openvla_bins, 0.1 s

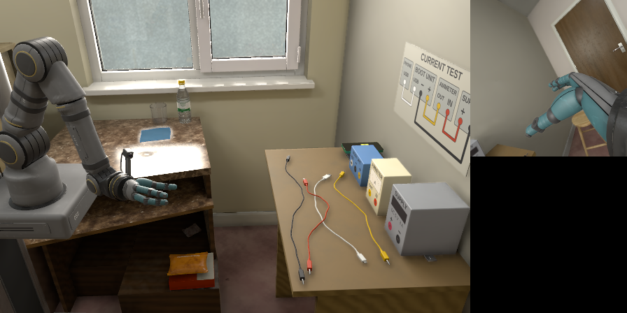R -149 79 842, 100 9 -3, -4 15 -99, 81, tips 13 -10 103, 18 89 104, 3 90 105. Base. Camera 693, -3 -88 -47

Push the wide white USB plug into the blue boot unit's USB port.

132 125 151 133 120 136 255 128 128 128 128 128 128 128 128 128 128 128 128
